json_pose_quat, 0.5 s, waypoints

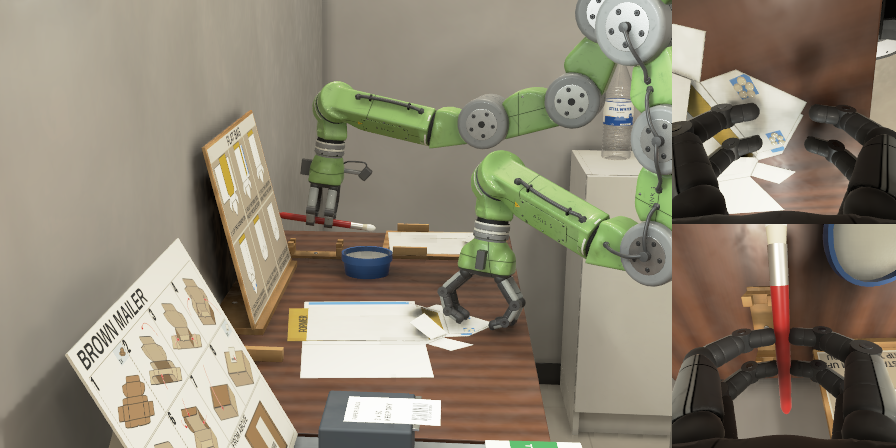R 622 -323 70, 12 1 -99, 0 100 1, 8, tips 18 -13 130, 18 11 130, -18 11 130, -18 -12 130. L 307 70 2, 11 11 -99, -95 31 -7, 44, tips 18 30 130, 18 -30 130, -18 -30 130, -18 29 130. Base. Camera 359 1881 617, 10 -97 -24, -99 -10 0
{"right": {"position": [0.622, -0.323, 0.070], "rotation": [0.060, -0.002, 0.998, 0.004], "gripper": 0.008, "thumb": [0.018, -0.013, 0.130], "index": [0.018, 0.011, 0.130], "middle": [-0.018, 0.011, 0.130], "ring": [-0.018, -0.012, 0.130]}, "left": {"position": [0.307, 0.070, 0.002], "rotation": [0.076, -0.588, 0.805, 0.013], "gripper": 0.044, "thumb": [0.018, 0.030, 0.130], "index": [0.018, -0.030, 0.130], "middle": [-0.018, -0.030, 0.130], "ring": [-0.018, 0.029, 0.130]}, "base": [0.000, 0.000, 0.000]}

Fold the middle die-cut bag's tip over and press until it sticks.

{"right": {"position": [0.634, -0.351, 0.026], "rotation": [0.001, -0.002, 1.000, 0.001], "gripper": 0.000, "thumb": [0.018, -0.005, 0.126], "index": [0.018, -0.004, 0.121], "middle": [-0.018, -0.004, 0.121], "ring": [-0.018, 0.004, 0.120]}, "left": {"position": [0.307, 0.070, 0.001], "rotation": [0.077, -0.588, 0.805, 0.013], "gripper": 0.045, "middle": [-0.018, -0.029, 0.131], "ring": [-0.018, 0.029, 0.131]}}
